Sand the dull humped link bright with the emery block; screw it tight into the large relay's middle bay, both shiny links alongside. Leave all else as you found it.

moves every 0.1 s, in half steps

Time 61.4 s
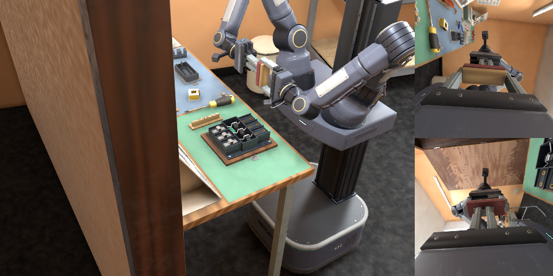C539 R543698589550501414500600500011e542636679 L543700588449499586500400499089e626643532

R503508497
R505534496
R505544496
hold
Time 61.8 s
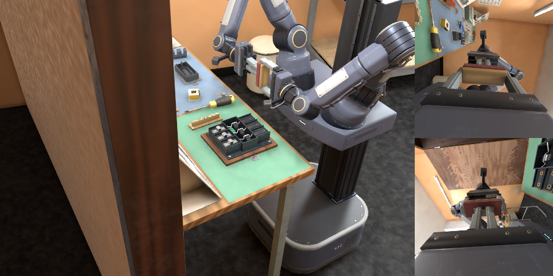C539 R543703589550499414500600499011e537638676 L543701588449501586499400501089e626643532

R506488498
R506462498
R506450498
R503472497
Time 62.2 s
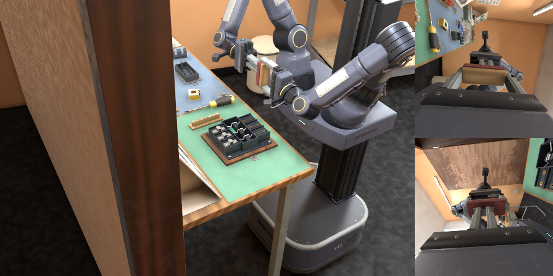C539 R543698589550501413500600500011e542636679 L543700588449499586500400499089e626643532

R505508496
R505534496
R505546496
R506526498
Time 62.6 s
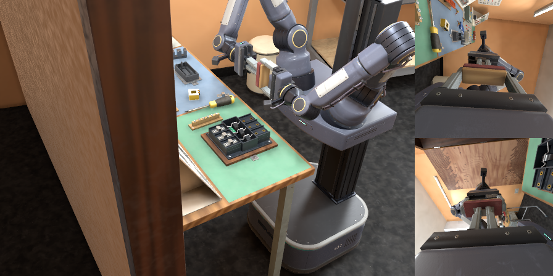C539 R543703589550499414500600499011e537638676 L543701588449501586499400500089e626643532

R504488499
R506462498
R505452496
hold
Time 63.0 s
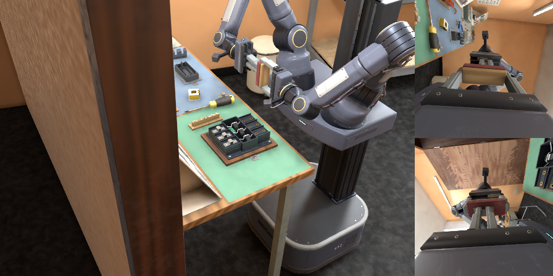C539 R543698589550501413500600500011e542636679 L543700588449499586500400499089e626643532

R505508496
R503534497
R506546498
hold
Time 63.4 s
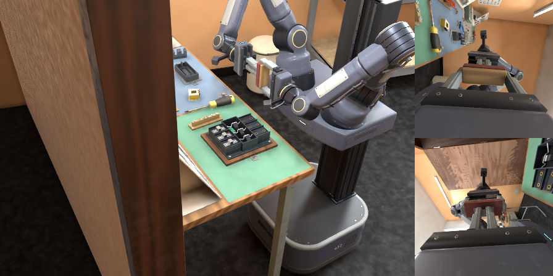C539 R543703589550499414500600499011e537638676 L543701588449501586499400500089e626643532

R505490496
R505474496
R507480495
hold
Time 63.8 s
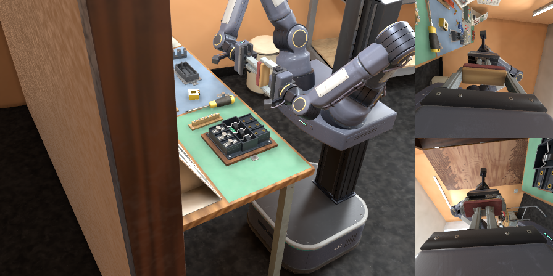C539 R543701589550500413500600500011e540637677 L543700588449500586500400500089e626643532

R505494496
hold
R506484498
R506466498
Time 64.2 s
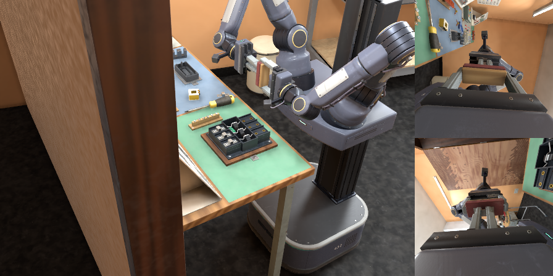C539 R543699589550500413500600500011e540637678 L543701588449500586500400500089e626643532

hold
R507508495
R505534496
R506546498
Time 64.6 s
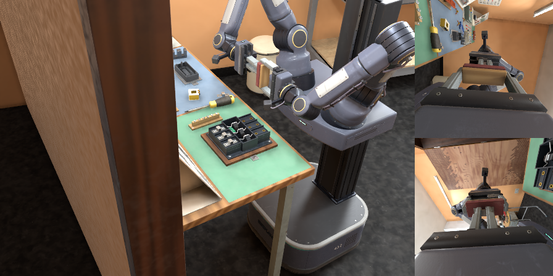C539 R543702589550499414500600499011e539637678 L543701588449501586499400500089e626643532

hold
R505490496
R505464496
R505450496
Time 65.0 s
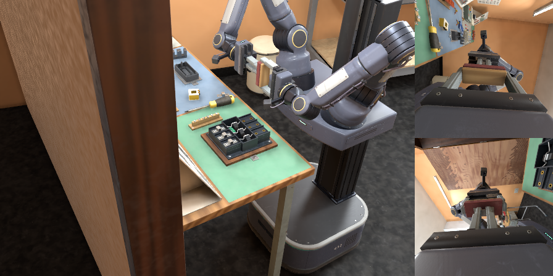C539 R543699589550500413500600500011e540637678 L543700588449500586500400500089e626643532

R505468496
R505508496
R505534496
R505546496
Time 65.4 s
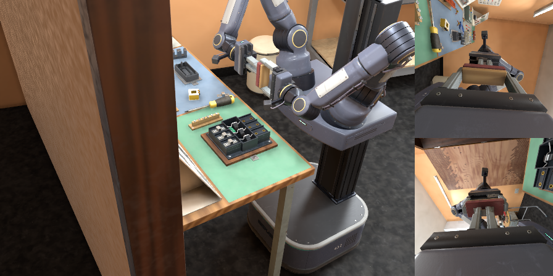C539 R543702589550499414500600499011e539637678 L543701588449501586499400500089e626643532

R506526498
R506488498
R506462498
R506450498
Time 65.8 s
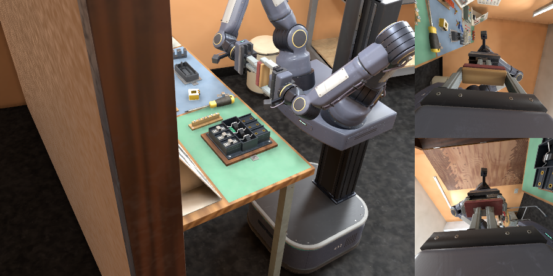C539 R543699589550500413500600500011e540637678 L543700588449500586500400500089e626643532

R505470496
R505508496
R505534496
R505546496
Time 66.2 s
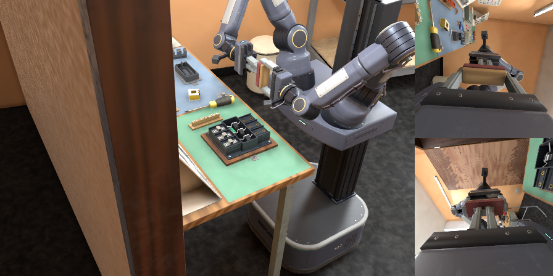C539 R543702589550499414500600499011e539637678 L543701588449501586499400500089e626643532

hold
R506488498
R506472498
hold
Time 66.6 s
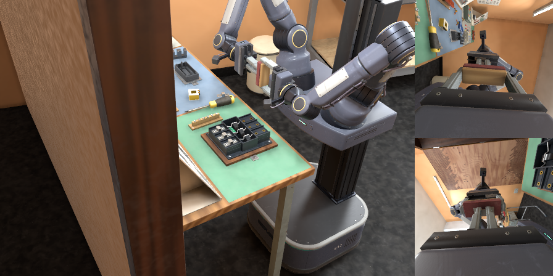C539 R543701589550500413500600500011e539637678 L543700588449500586500400500089e626643532

R505492496
hold
hold
R505484496
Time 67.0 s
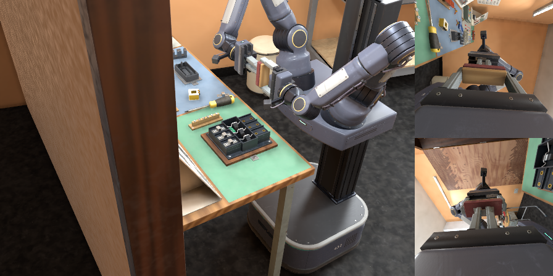C539 R543701589550500413500600500011e540637678 L543701588449500586500400500089e626643532

R505466496
hold
R506508498
R505534496
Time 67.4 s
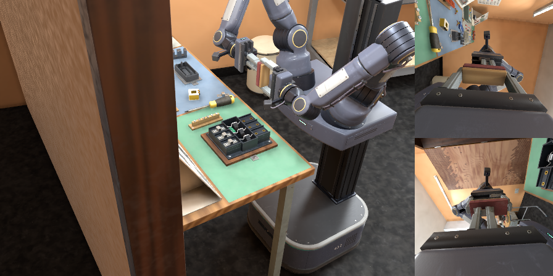C539 R543699589550500413500600500011e541636679 L543701588449500586500400500089e626643532

R503546497
R506526498
R507490497
R507464497
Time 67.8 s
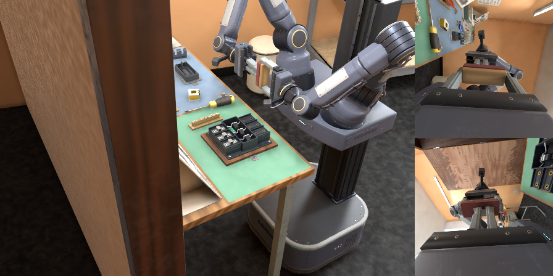C539 R543702589550500413500600500011e538638677 L543701588449500586500400500089e626643532

R506450498
hold
R505508496
R505534496
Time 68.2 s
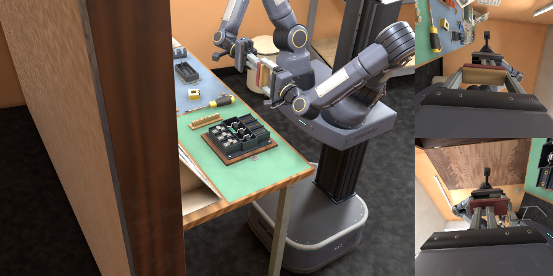C539 R543699589550500414500600499011e541636679 L543701588449500586500400500089e626643532

R503546497
R503526497
R506490498
R506462498
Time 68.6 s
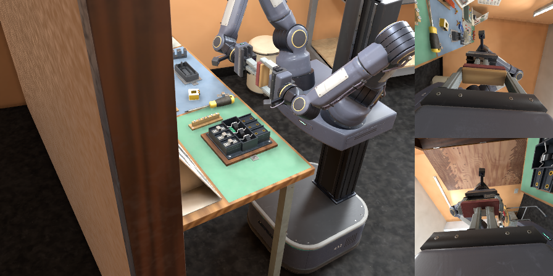C539 R543702589550500413500600500011e538638677 L543701588449500586500400500089e626643532

R506452498
hold
R505508496
R505534496
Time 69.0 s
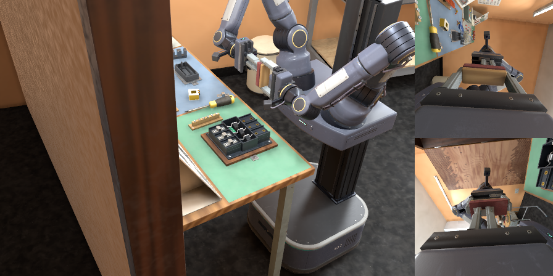C539 R543699589550500414500600500011e541636679 L543701588449500586500400500089e626643532

R505546496
R506526498
R506488498
R506472498
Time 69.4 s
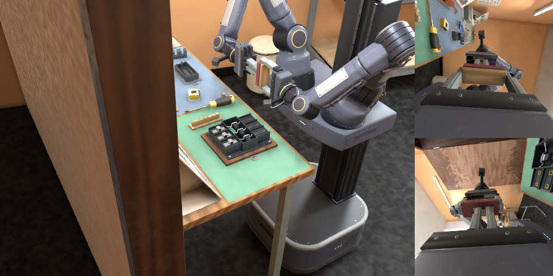C539 R543702589550500413500600500011e538638677 L543701588449500586500400500089e626643532

hold
R505492496
hold
hold
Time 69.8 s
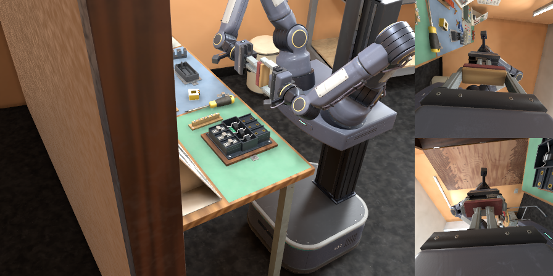C539 R543701589550500413500600500011e540637678 L543701588449500586500400500089e626643532

R505486496
R505468496
hold
R506508498
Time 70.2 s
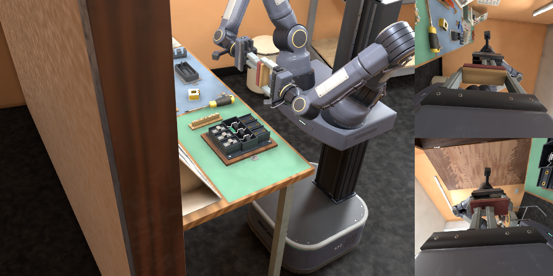C539 R543697589550500414499600500011e542636680 L543701588449500586500400500089e626643532

R505534496
R503546497
R506526498
R506488498
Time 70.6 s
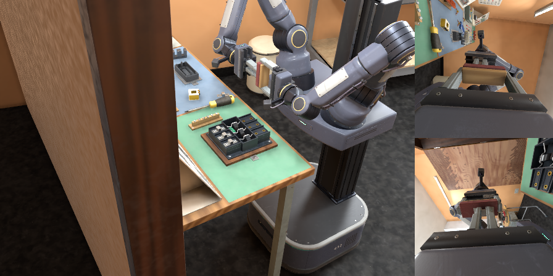C539 R543704589550500413500600500011e536639676 L543701588449500586500400500089e626643532

R506462498
R506450498
R505470496
R507506495
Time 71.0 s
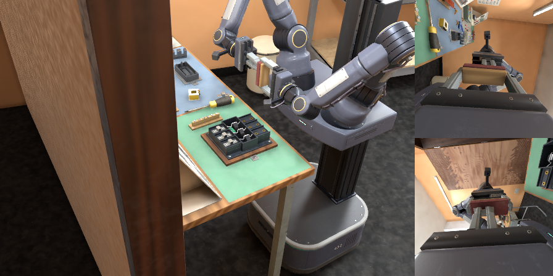C539 R543697589550500414500600500011e542636680 L543701588449500586500400500089e626643532

R505534496500500500500
R505546496
hold
R506490498
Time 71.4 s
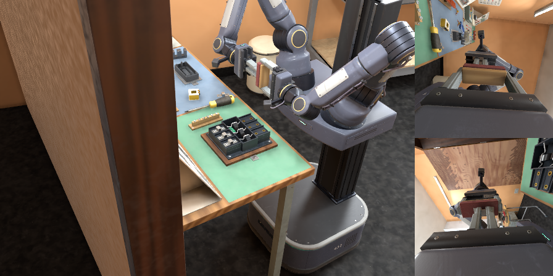C539 R543704589550500413500600500011e536639677 L543701588449500586500400500089e626643532

R506472498
hold
hold
hold
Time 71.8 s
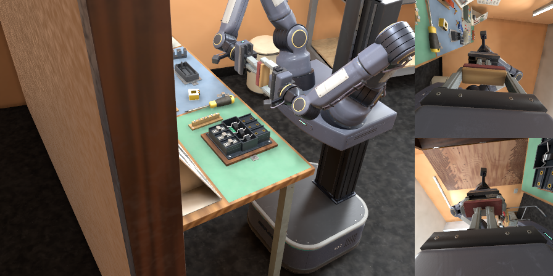C539 R543701589550501413500600501011e539637678 L543701588449499586500400499089e626643532

R505484496
R505466496
R503474497
R503508497497500499500
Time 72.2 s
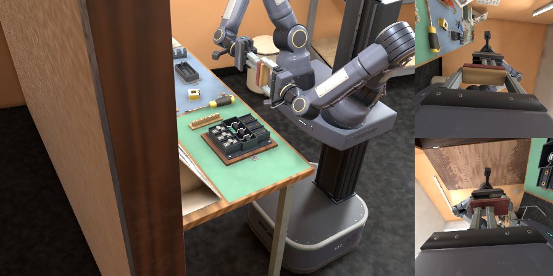C539 R543697589550501414499600500011e542636680 L543701588449500586500400499089e626643532

R503534497
R505546496
R506526498
R506488498
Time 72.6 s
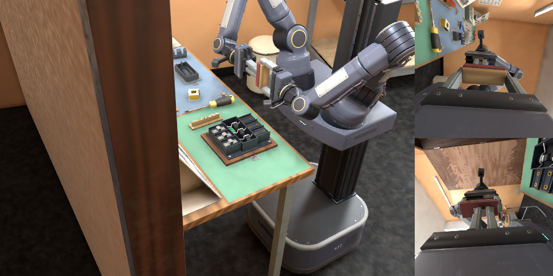C539 R543704589550499413500600500011e536639677 L543701588449501586499400500089e626643532

R506462498
R505450496
hold
R503508497
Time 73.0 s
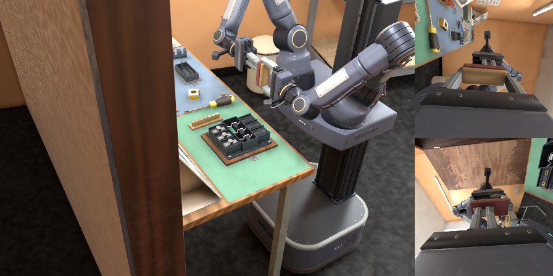C539 R543697589550500413500600500011e542636680 L543701588449500586500400500089e626643532

R504534499
R506546498
hold
R506488498
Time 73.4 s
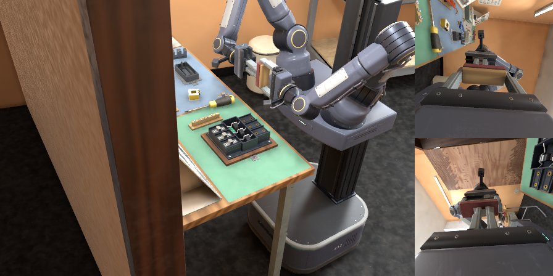C539 R543704589550500413500600500011e536639677 L543701588449500586499400500089e626643532

R506462498
R505450496
R505470496
R505506496
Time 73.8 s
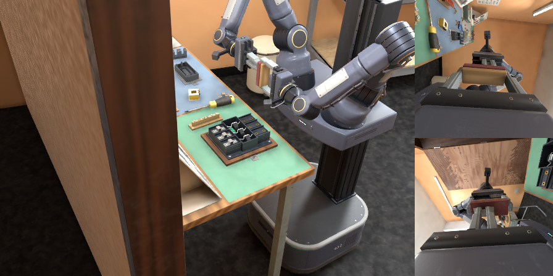C539 R543697589550500413500600500011e542636680 L543701588449500586500400500089e626643532

R505534496
R503546497
hold
R506488498
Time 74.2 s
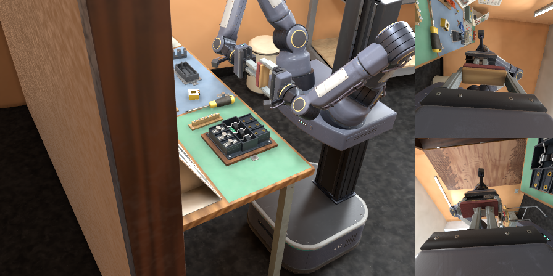C539 R543704589550500413500600500011e536639677 L543701588449500586499400500089e626643532

R507472497
hold
hold
hold
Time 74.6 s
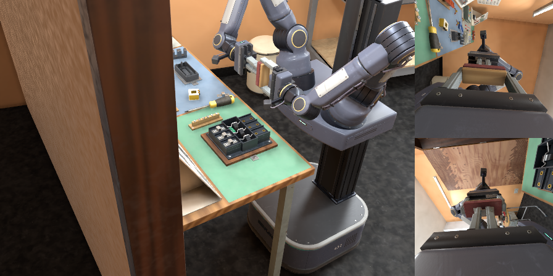C539 R543701589550500413500600500011e539638678 L543701588449500586500400500089e626643532

R505484496
R506464498
hold
R505508496
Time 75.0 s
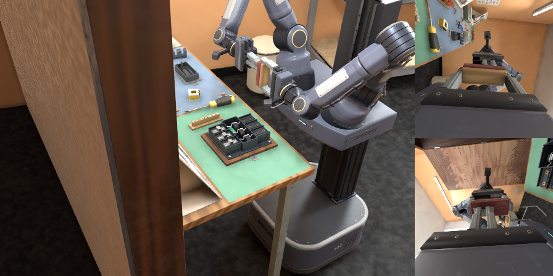C539 R543697589550500413500600500011e542636680 L543701588449500586500400500089e626643532

R505534496498500501500
R503546497
R504526499
R506490498
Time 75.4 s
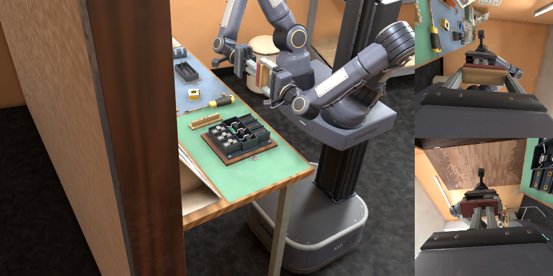C539 R543704589550500413500600500011e536639677 L543701588449500586500400500089e626643532

R506462498
R505450496
R503470497
R505506496
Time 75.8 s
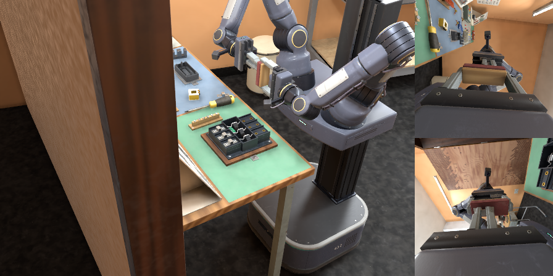C539 R543697589550500413499600500011e542636681 L543701588449500586500400500089e626643532

R505534496
R506546498
hold
R506488498
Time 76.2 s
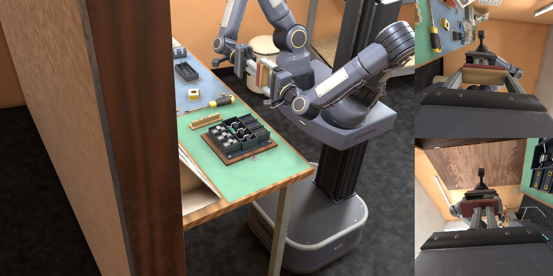C539 R543704589550500413500600499011e536639677 L543701588449500586500400500089e626643532

R505462496
R505452496
hold
R505506496
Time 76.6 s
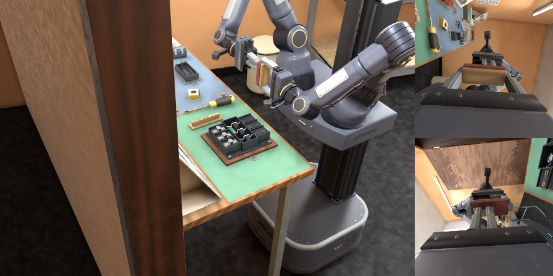C539 R543697589550501413499600500011e542636681 L543701588449499586500400499089e626643532

R505534496
R503546497
R506526498
R506488498
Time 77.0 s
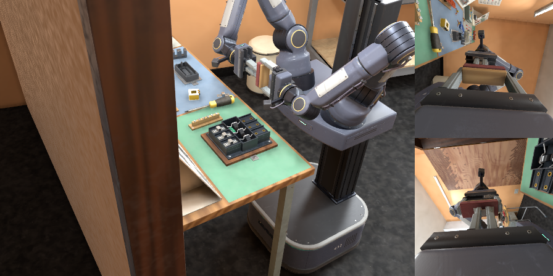C539 R543704589550500413500600499011e536639677 L543701588449500586500400500089e626643532

R506462498
R505450496
R505470496
R505506496
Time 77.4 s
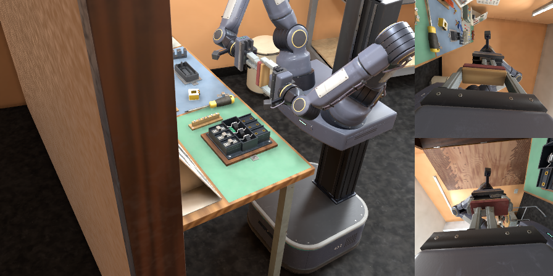C539 R543697589550501413499600500011e542636681 L543701588449499586500400499089e626643532

R505534496
R504546499
hold
R506490498
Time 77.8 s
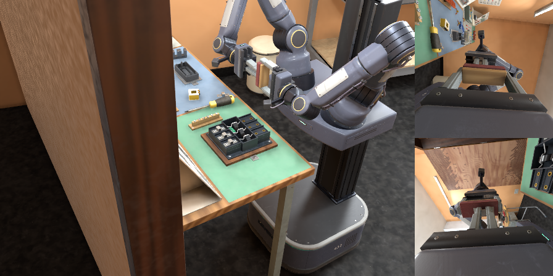C539 R543704589550500413500600499011e536639677 L543701588449500586500400500089e626643532

R506472498
R505480496
hold
hold
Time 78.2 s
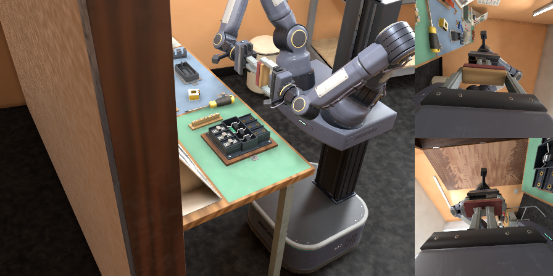C539 R543701589550501413499600500011e539638679 L543701588449500586500400499089e626643532

R498494507 L507500495497500499500
R492496518501498502500 L513502484495500498500
R486502529504492509500 L519510467488498492500
R485506527505486519500 L522520457481496484500
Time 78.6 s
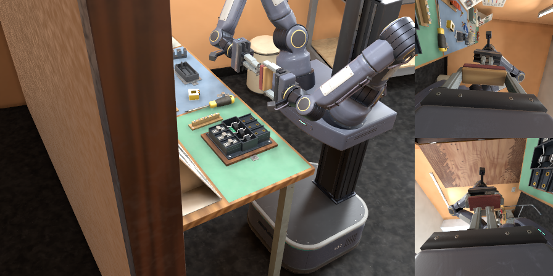C539 R541701593554505416494600502011e540637680 L546702583448508585495400506089e629641535

R489512511506482526500 L520528453475496480500
R495518493507480528500 L521532455472496479500
R502520482507480529500 L519532456472496479500
R505516481507480529500 L518528458472496479500
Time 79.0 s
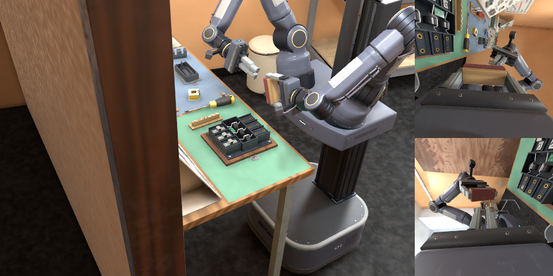C539 R540705591563521425473596504011e539637678 L550709573449533579479406526089e635637542

R507514480507480529500 L519528460472494477500
R505516481509480529500 L519528462472494477500
R506514483508480527500 L518528463472496479500
R506514483507480529500 L518526463472496479500
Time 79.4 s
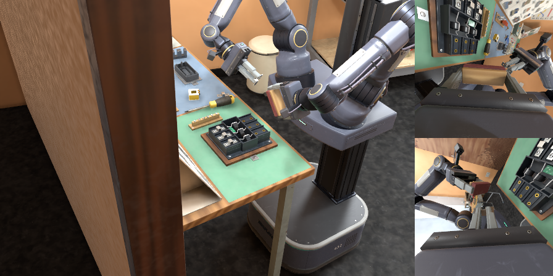C539 R541708587567540438452588504011e539637674 L554716564454558568462418544089e638634547

R505514485507480529500 L518524463472496479500
R503514486507480528500 L518526465470496478500
R502514484507480528500 L518526465472494477500
R502512484507478529500 L519526462472494477500
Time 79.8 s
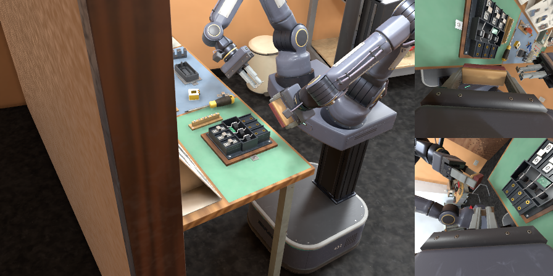C539 R541712583566557451434575499011e539637669 L558722556464578551447437558089e640633550

R503512486510478531500 L519528462472496479500
R503514486509480529500 L518530465470496479500
R502514484507480529500 L519534467470494478500
R500512485507480528500 L518536469472494479500
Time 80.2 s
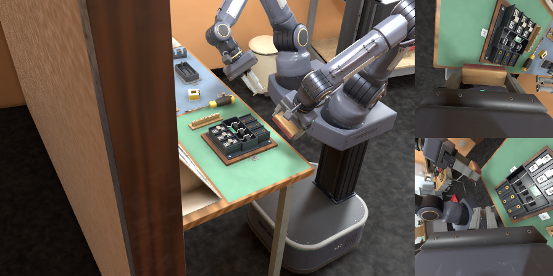C539 R541715579558574465419559491011e540637663 L562729548476592532437461567089e639633550

R500514485507480529500 L516540470472496477500
R499514487507480529500 L515544473472496477500
R499514487507478529500 L515548477472496477500
R499516486507480529500 L512554482472496479500
